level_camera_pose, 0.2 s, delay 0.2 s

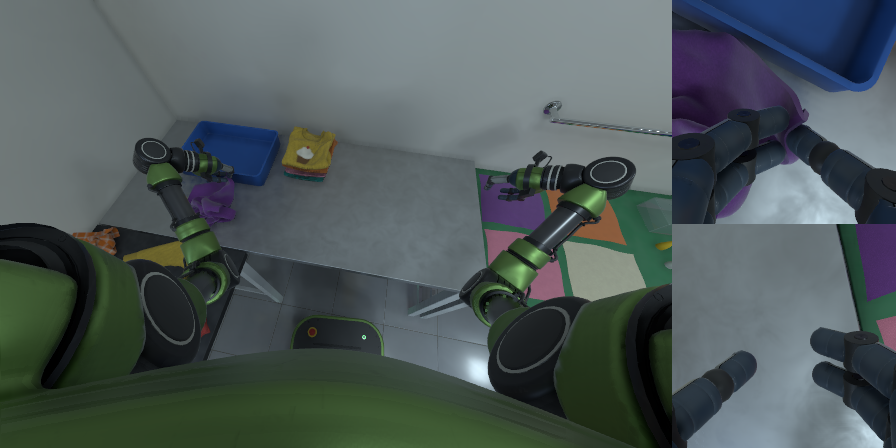R 494 583 424, -7 92 39, 92 21 -32, 32, tips 0 -25 146, 12 24 146, -12 24 147. L -389 642 530, 7 92 39, 98 -15 16, 0, tips 0 10 146, 12 -5 147, -12 -6 147. Base. Head 5 62. Camera 784, 0 88 47, 100 0 0
R624646356493592539592521468032t500500500i500500500m500500500 L403661382507592539598485516000t500500500i500500500m500500500 B500500500 E500500

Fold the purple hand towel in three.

Rt500499499i500501500 L411637376518579559594468514000t500480490i500516492m500514493
